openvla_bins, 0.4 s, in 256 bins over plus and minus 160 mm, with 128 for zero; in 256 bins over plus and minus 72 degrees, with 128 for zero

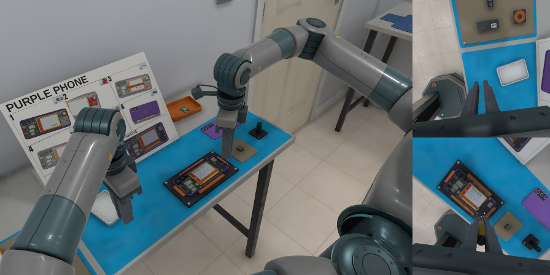R 59 40 889, 0 75 66, 23 -64 73, 14. L -187 178 716, -1 75 66, -69 -48 54, 13. Base. Camera 1545, 0 -75 -66

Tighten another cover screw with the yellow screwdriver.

129 133 132 128 149 146 0 128 128 128 128 128 128 25 128 128 128
